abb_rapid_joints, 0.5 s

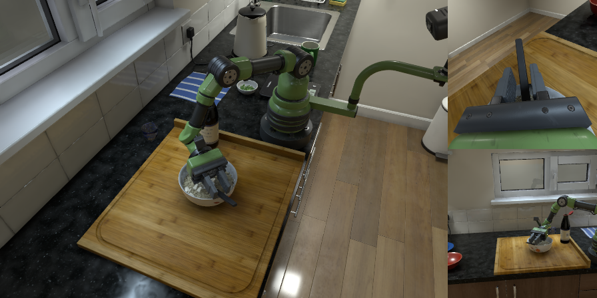R joints 35 74 80 -67 -90 -127, 404 -73 107, 60 76 -25, 79 -62 0, 27. Camera 901 149 756, -67 -29 -68, -39 92 0
MoveAbsJ [35.0,74.2,80.1,-67.2,-90.0,-126.9], vmax, fine, tool0;
g_MoveTo 26.8;

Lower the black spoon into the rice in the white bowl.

MoveAbsJ [36.1,69.5,83.3,-68.2,-90.9,-125.1], vmax, fine, tool0;
g_MoveTo 35.8;
